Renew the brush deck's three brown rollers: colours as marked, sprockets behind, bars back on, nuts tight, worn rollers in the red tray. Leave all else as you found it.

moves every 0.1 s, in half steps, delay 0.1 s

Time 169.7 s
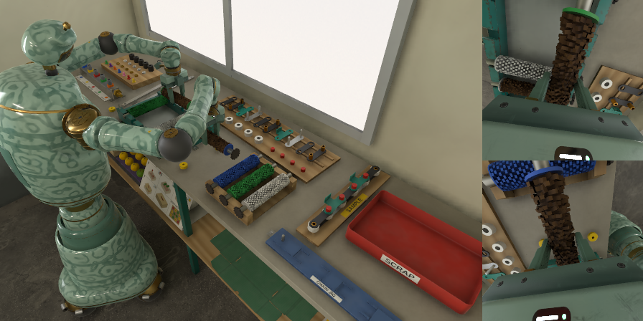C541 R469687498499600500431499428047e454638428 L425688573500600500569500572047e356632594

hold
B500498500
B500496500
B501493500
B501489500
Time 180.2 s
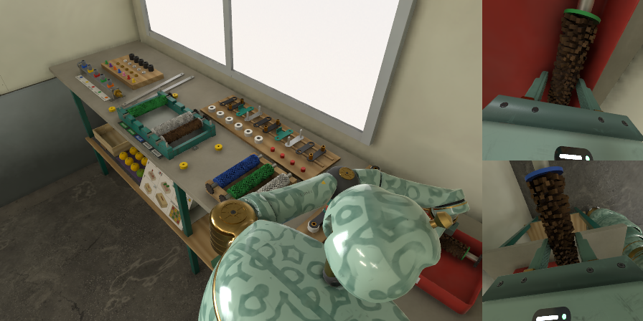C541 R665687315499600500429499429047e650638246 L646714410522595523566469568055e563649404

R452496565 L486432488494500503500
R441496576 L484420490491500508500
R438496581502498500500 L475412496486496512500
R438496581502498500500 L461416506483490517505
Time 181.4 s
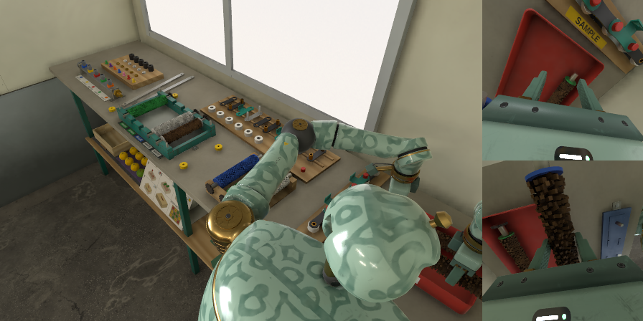C541 R629688365500600500431500428047e651629298 L606688423505599511534488593060e530631432

R483496523 L399502539496468503500
L397502541496466503500
L399500541496466503500
L397502541496466503500
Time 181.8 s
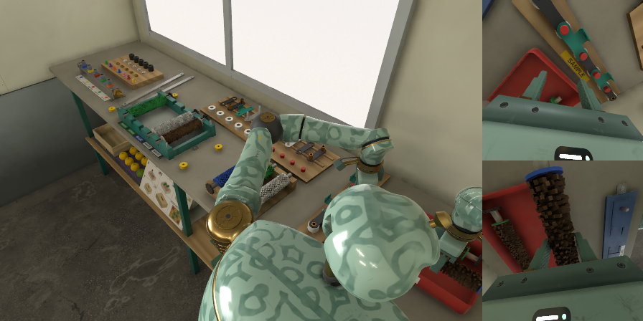C541 R626687370500600500431500428047e650629302 L584688432502600509510491599060e509632439

L398502543496466503500
L400502543496468501500
L397502541496468501500
L399500541496468501500
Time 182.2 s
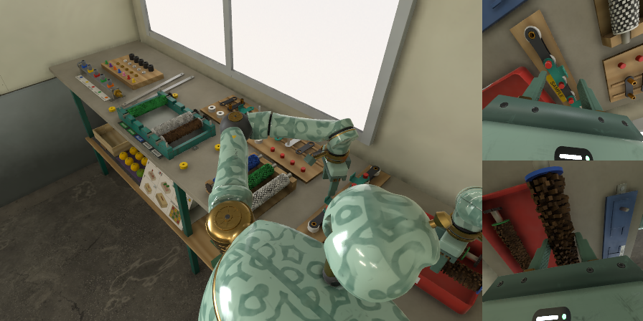C541 R626688370500600500431500428047e650629301 L562689441501600506485494599060e487634441

L401500540496466501500
L399502541496466501500
L401502540498468500500
L400500543498468500500
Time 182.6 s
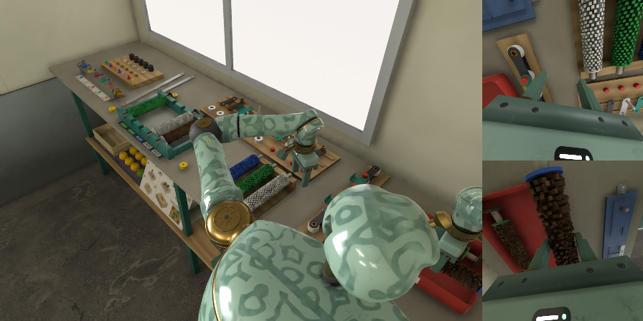C541 R626687370500600500431500428047e650629301 L540689450500600503461498592060e467638436

L400500543498468500500
L399502541498466500500
L401510540498468500500
L411520537498472500500
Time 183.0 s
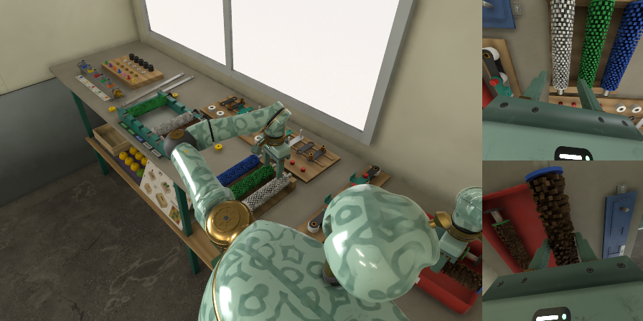C541 R626687370500600500431500428047e650629301 L519689459501600501440500580060e451643428

L441534526498480500500
L474542512
L492530503500496502500
hold
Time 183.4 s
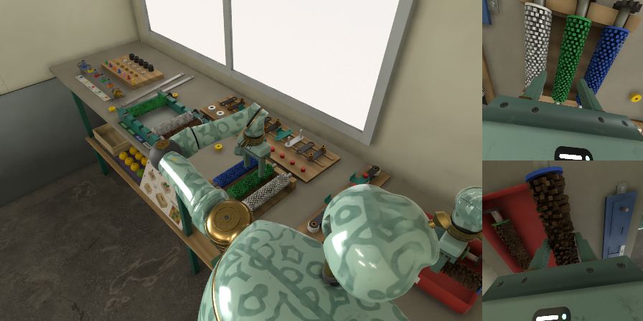C541 R626687370500600500431500428047e650629301 L508697464501600499431501572060e447646425

hold
hold
hold
R504506524 L490520500
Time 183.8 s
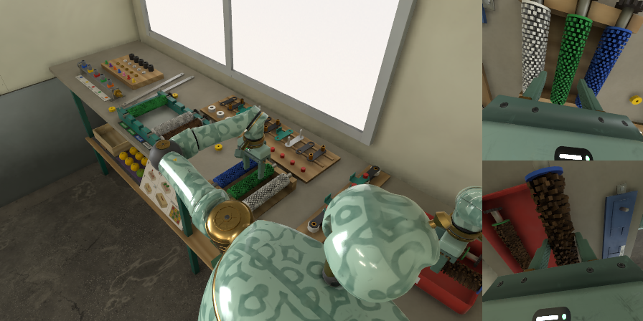C541 R626687370500600500431500428047e650629301 L508697464500600499430501572060e447646425

R511514553498500498500 L484544499502500500500
R514520577 L486552500
R517524590 L494548501
R519526594 L500544500
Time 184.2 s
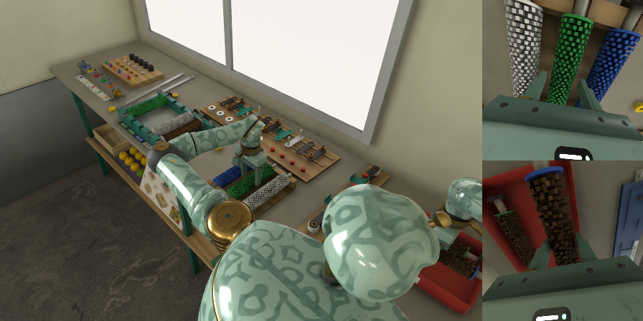C541 R629692385500600498431499428047e645634315 L506707464500600500430500572060e446647424

R518530588 L500538498500500500470
R513538565 L498522500
R509548541
R505550521e483530521
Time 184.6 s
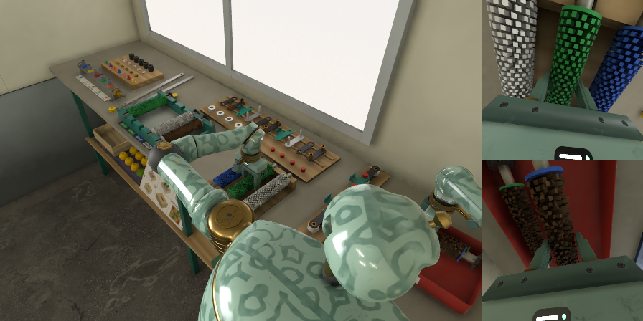C541 R632701400500600499431499428047e636642328 L506712464500600500430500572047e446647424

R501548508e493524507
R498544500e498522502
R498538498 L498502498
R498520500 L498486498
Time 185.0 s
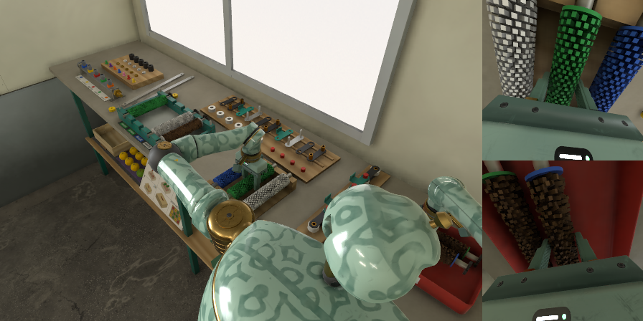C541 R632711401500600499431499428047e635648329 L506712464500600500430500572047e446647424

L498466498
L500448498
R499496496 L500438498
L502428498
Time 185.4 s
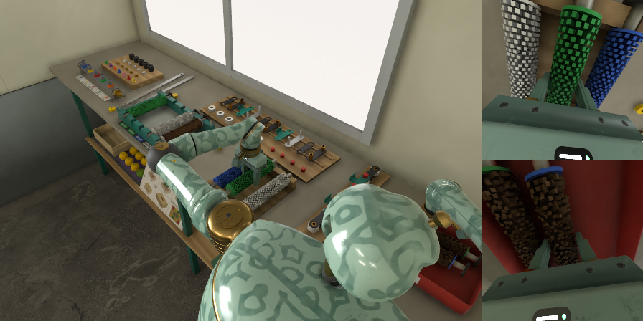C541 R632712401500600499431500428047e635648330 L505703464500600500430500572047e445647424

L500422500
L500430498
L500446498
L500470498
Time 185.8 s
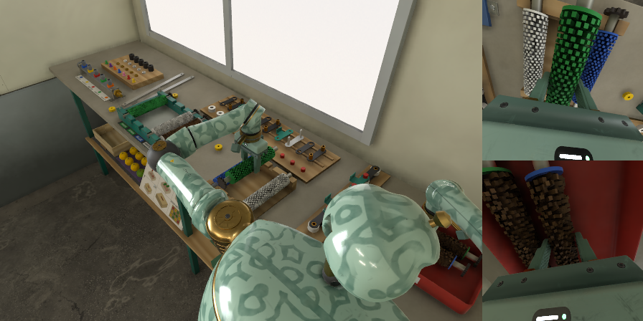C541 R632712401500600499431500428047e635648329 L505689464500600500430500572047e446645424

hold
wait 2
R500500498502500500500
R500504498
R500506498
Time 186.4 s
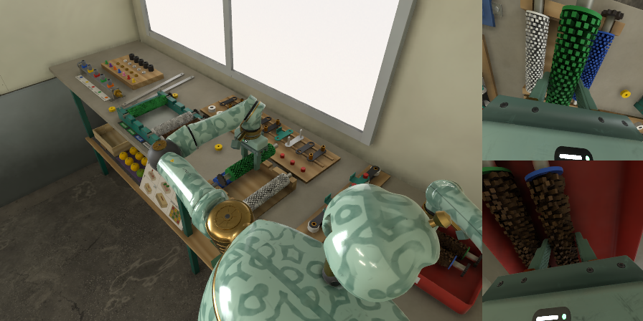C541 R632713401500600500431500428047e635649329 L506688464500600500430500572047e446645424

R500506500
R500506498
R502508498500500500500
R500496498500500500500
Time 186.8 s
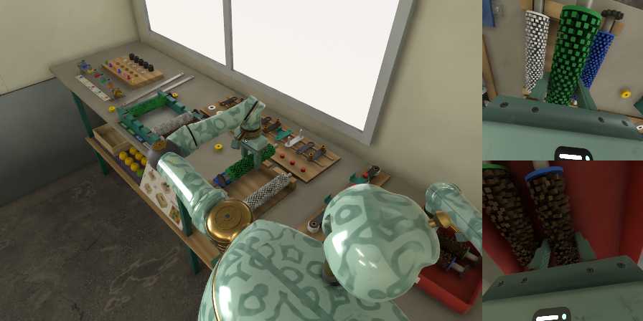C541 R632714401500600501431500428047e635649329 L505688464500600500430500572047e446645424

hold
hold
hold
hold
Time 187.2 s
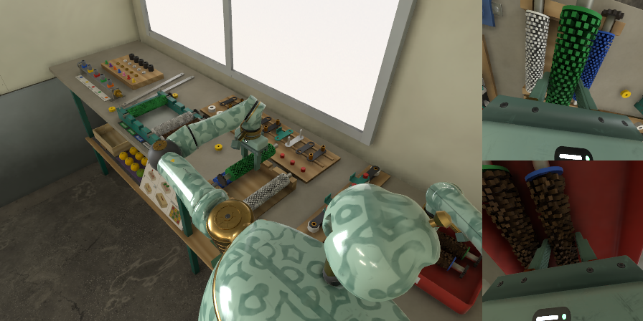C541 R633714401500600500431500428047e635649329 L506688464500600500430500572047e446645424

hold
R500496498500500500510
R500498498500500500508
hold
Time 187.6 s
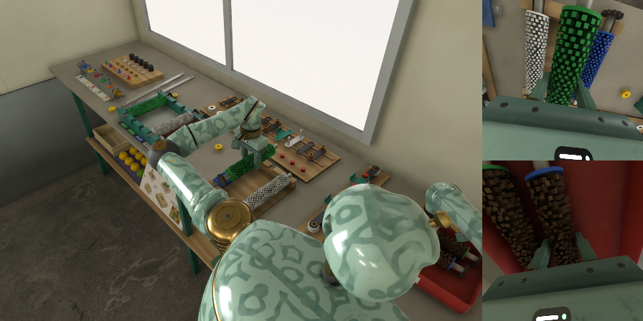C541 R633714401500600500431500428057e635649329 L506688464500600500430500572047e446645424

R500484498
R500456498
R500432498
R500416498
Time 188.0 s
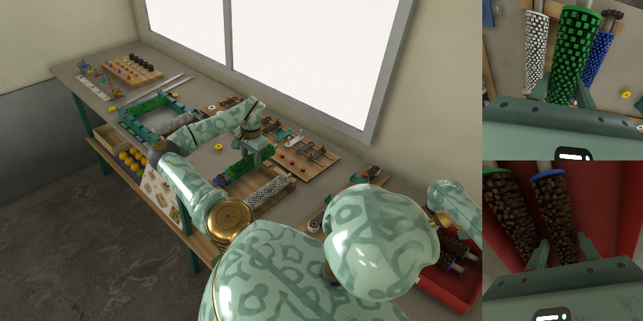C541 R633708401500600501431500428055e636645328 L506688464500600500430500572047e446645424

R487412496498488500500
R467414495498468500500
R438436492500442500500
R413472486500418500500
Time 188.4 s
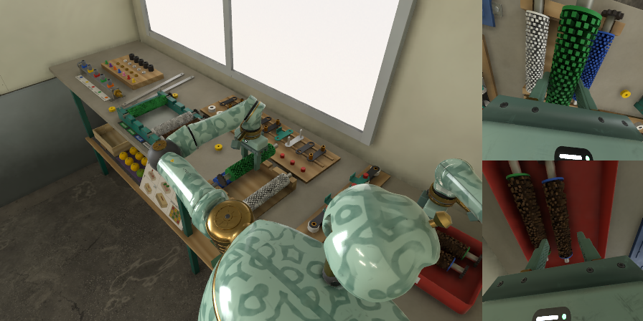C541 R627689400500600500444500417055e635636328 L506688464500600500430500572047e446645424

R400494482500404500500
R396500482500400500500
R394500483498400500500
R396500482498402502500
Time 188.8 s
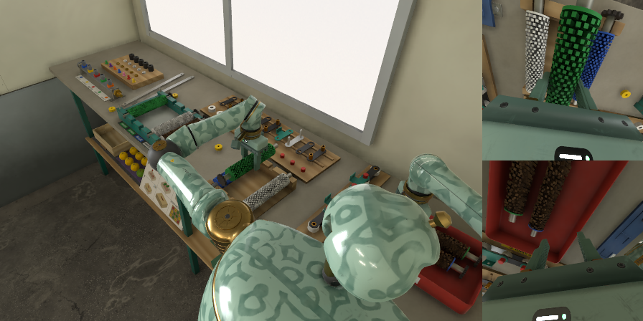C541 R605688397501600500514500401055e633639331 L506688464500600500430500572047e446645424

R410498484500414502500
R431500487500434502500
R458500493500460500500
R481500497500484500500
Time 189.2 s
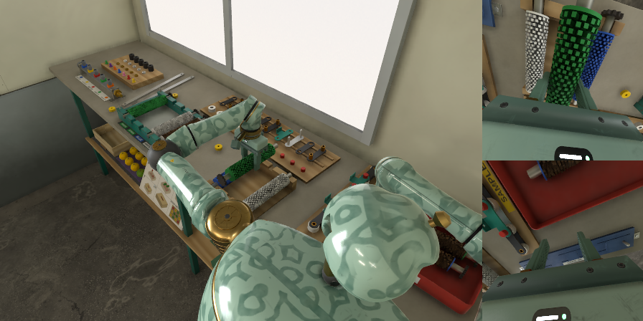C541 R588688394500600500567500425055e629643335 L505688464500600500430500572047e446645424

hold
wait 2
R500498498
B500501500
B500503500
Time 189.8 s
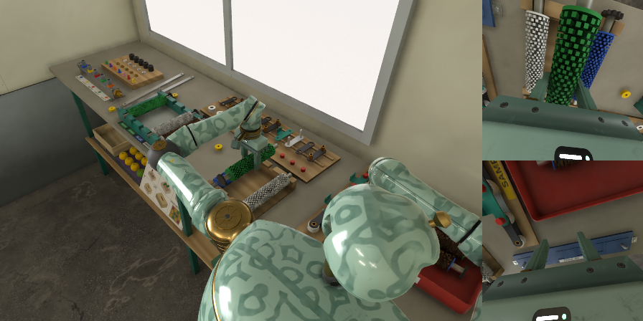C541 R587688394500600500569500428055e628643336 L505688464500600500430500572047e446645424

B500506500
B499509500
B499512500
B499515500
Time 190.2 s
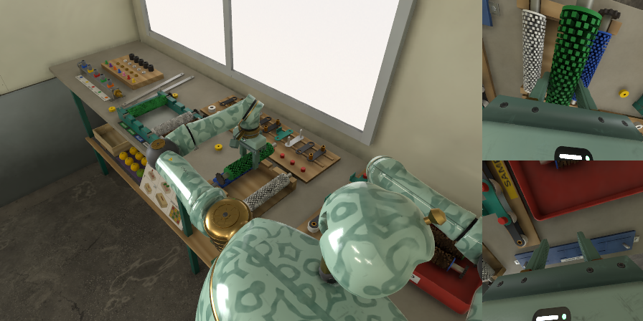C541 R584688396500600500569500427055e626643338 L503688466500600500430500572047e443645427

B499518501
B499521501
B499524500
B499527500
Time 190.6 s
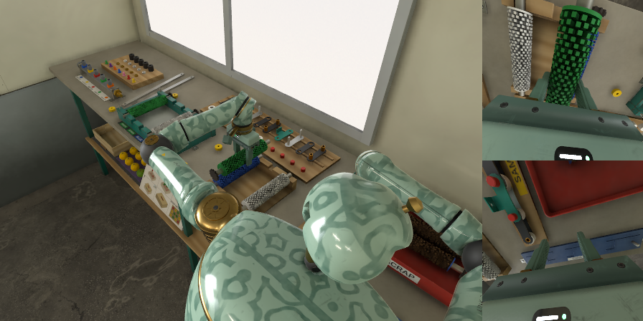C541 R578688402500600500569500428055e619643345 L497688471500600500430500571047e437645433

B499529501
B498531501
B498533500
B498536500
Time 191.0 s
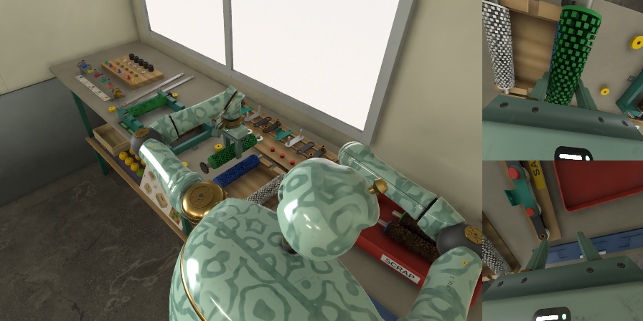C541 R569688411500600500569500428055e609643354 L487688481500600500430500571047e427645442

B498539501
B498541501
B498542501
B498544501
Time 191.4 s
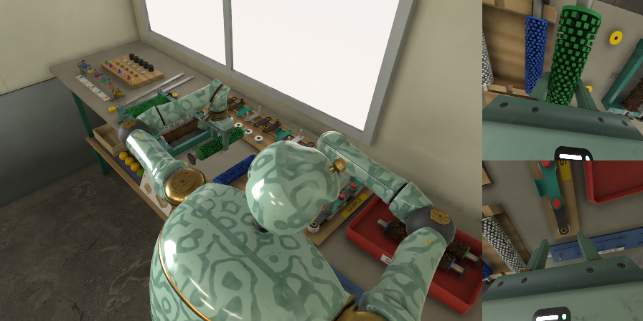C541 R556688423500600500569500428055e596643367 L474688493500600500430500571047e413645455

B498546501
B497548501
B497549501
B498550501
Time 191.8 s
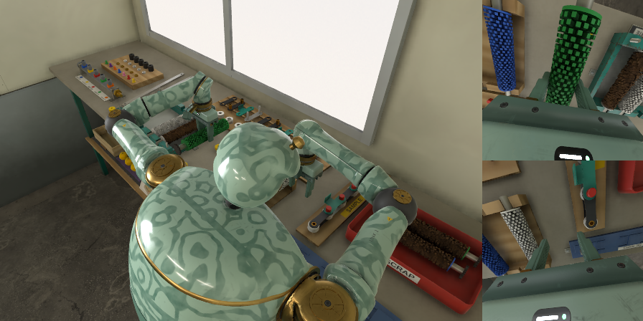C541 R541688438500600500569500428055e581643382 L459688507500600500430500571047e398645469

B498551501
B497552501
B497553501
B497553501
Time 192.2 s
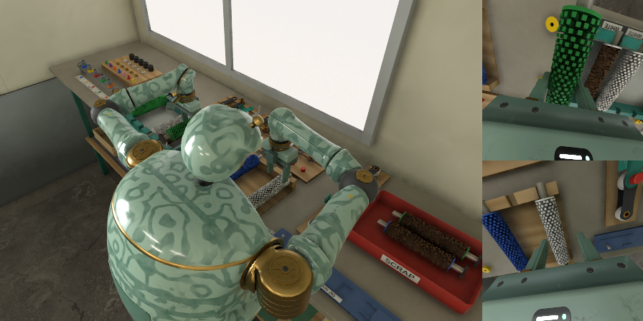C541 R524688454500600500570500428055e564643398 L442688522500600500429500571047e381645484

B497554501
B497554501
B498554501
B498554501
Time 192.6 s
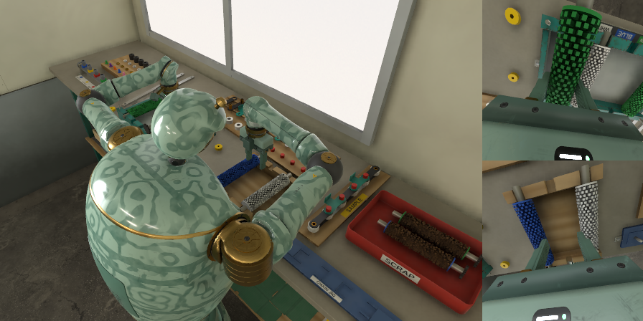C541 R506688470500600500570500428055e547643414 L424688539500600500429500571047e363645500

B497554501
B497552501
B497552501
B497552501
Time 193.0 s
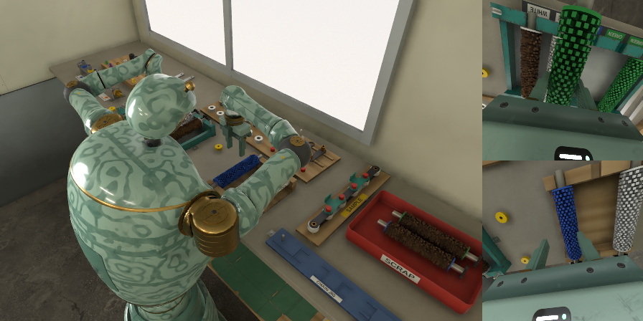C541 R488688486500600500570500429055e529643431 L406688555500600500429500570047e345645516

B498550501
B498549501
B497548501
B497547501
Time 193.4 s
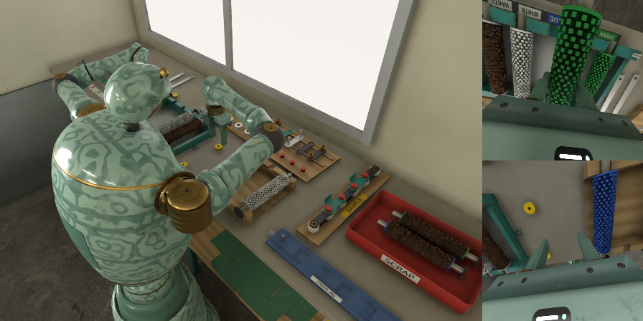C541 R472688502500600500570500429055e513643446 L389688570500600500429500570047e329645531

B498545501
B498544500
B498541500
B498539501
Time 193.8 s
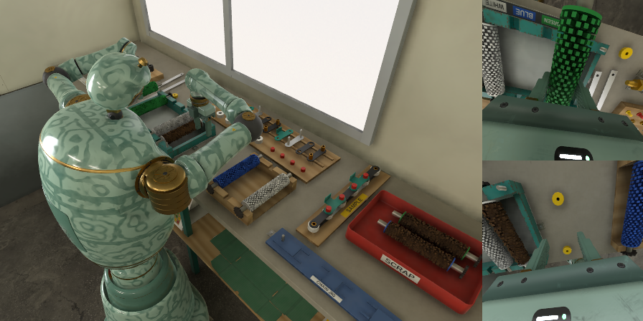C541 R457688515500600500570500429055e499643459 L374688583500600500429500570047e315645544

B498537501
B498535501
B498533501
B499531500
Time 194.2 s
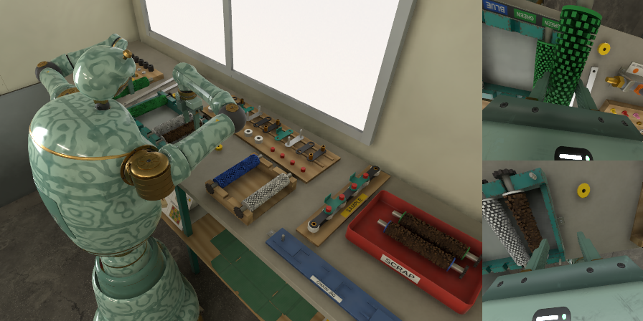C541 R445688526500600500571500429055e487643470 L362688594500600500428500570047e302645554

B499528500
B499525501
B499522501
B499519500
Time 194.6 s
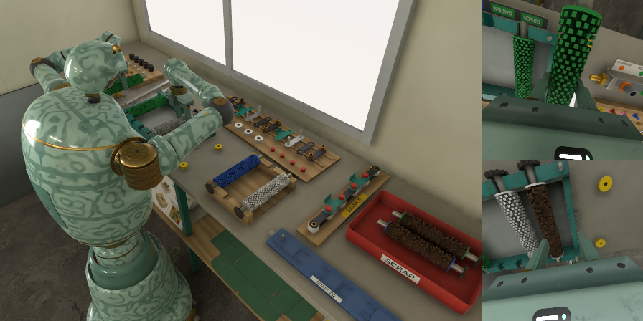C541 R436688535500600500571500429055e479643478 L353688602500600500428500570047e294645562

B499517500
B499513500
B499510500
B500508500
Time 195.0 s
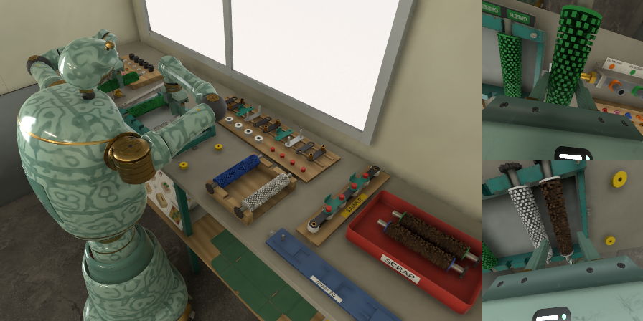C541 R431688539500600500571500429055e474643482 L348688607500600500428500570047e290645566

B500505500
hold
hold
R502502498 L500494498500496500500
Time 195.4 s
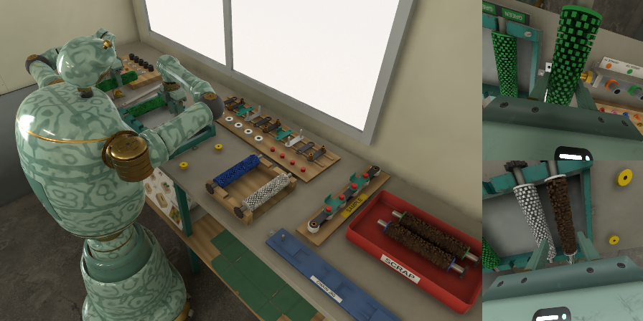C541 R430688540500600500571500429055e473643483 L347688608500600500428500570047e289645567

R504524501 L498496502500482500500
R509546503500502500500 L497498509500464500500
R510560500 L496498513500448500500
R508564501500502502500 L496496513500438502500
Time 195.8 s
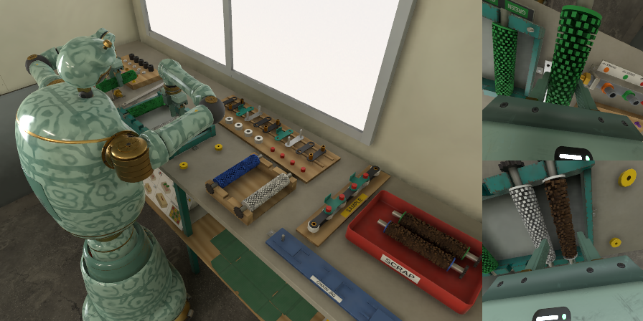C541 R431695541500600500570500429055e474649483 L346688609500600500416500554047e289645567

R504556501 L494496513500436502500
R502548500 L494496515500434500500
R500542498 L495496517500434500500
R500534498500500498475 L494496515500434500500
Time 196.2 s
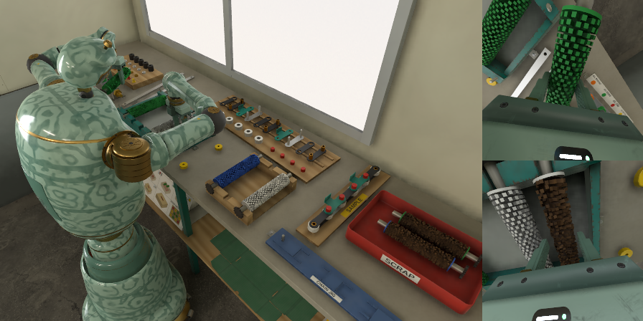C541 R432707541500600500570500428055e474658482 L345688613500600500400500506047e290645568

R500520498 L496496515500434500500
L494496515500434500500
L494498515500434500500
L494498515500432500500
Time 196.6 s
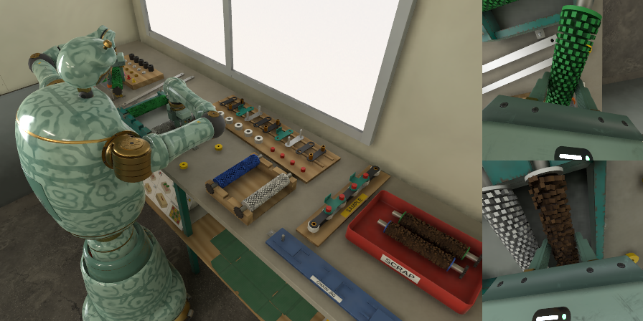C541 R433710541500600500570499428047e473659482 L344688616500600500410500457047e291644569

L494496515500434502500
R498498498 L494496515500434502500
R498480500 L496496515500434500500
R498456500 L494496515502434500500
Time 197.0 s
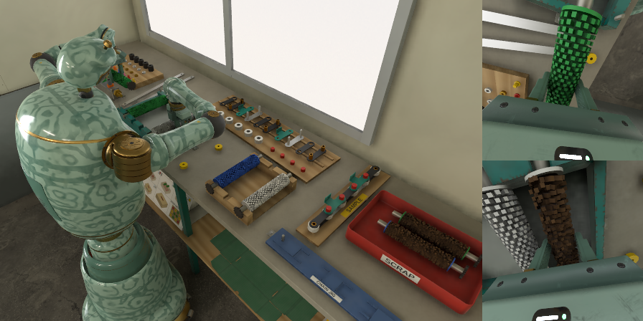C541 R432710541500600499570499428047e473658482 L343688620500600500443500418047e293644570

R498434500 L494496515502434500500
R501426496 L494496515500434500500
R514418486500504500500 L494496515500434500500
R528418473500510502500 L496496515500434500500
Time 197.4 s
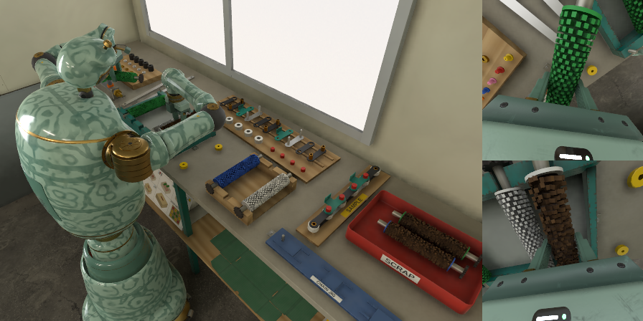C541 R433697541500600500569500428047e475647481 L342688624500600500491500400047e294644571

R551446449500518500500 L496496513500434500500
R570478430500524500500 L494496513500434500500e505494503
R578494420500526500500e568498418 L496496513500434500500e505492505
R578498420498526500500 L496494513500436500500
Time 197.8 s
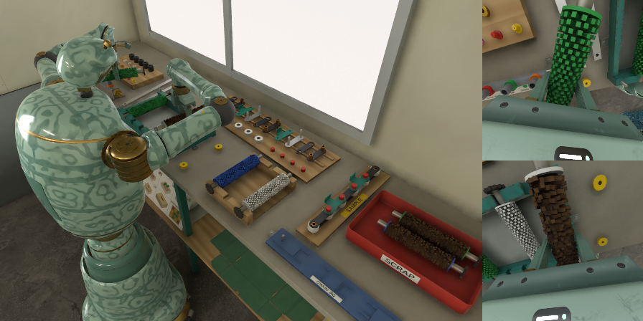C541 R445687529500600501558501419047e488642467 L341688628500600500541500409047e296643572

R579500422498526500500 L496496513500448500500
R581498422498528500500 L495496509500462500500
R580498418498528500500 L496496503502480500500
R578496418498526500500 L500496498502494500500
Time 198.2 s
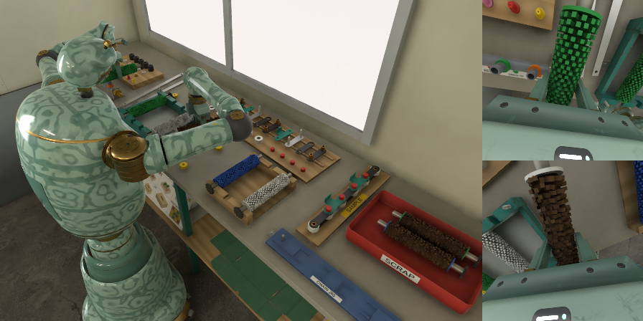C541 R462688512499600501540501408047e499641446 L340688630500600500571500429047e297643573

R578496420500526498500
R578498420500528498500
R580498420498528500500
R578498420498526500500
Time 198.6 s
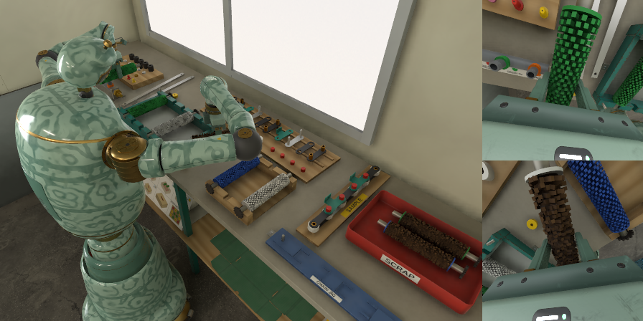C541 R479688495500600501521501402047e503641424 L340688630500600500571500430047e297643573

R578498420498526498500
R578498420500526498500
R580498420500528500500
R580498420498528500500
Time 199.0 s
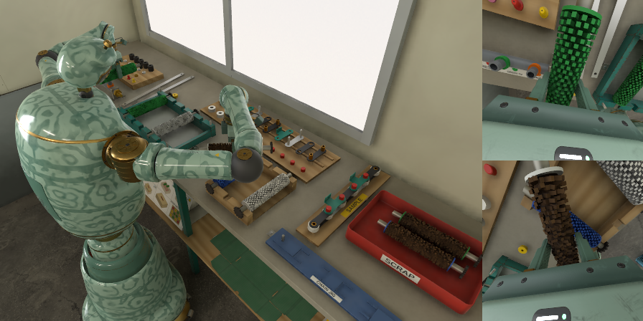C541 R497688478500600501501501400047e501643404 L340688630500600500571500430047e297643573

R579498422498526498500
R580498420500526498500
R578496420500528498500
R578496420500528498500
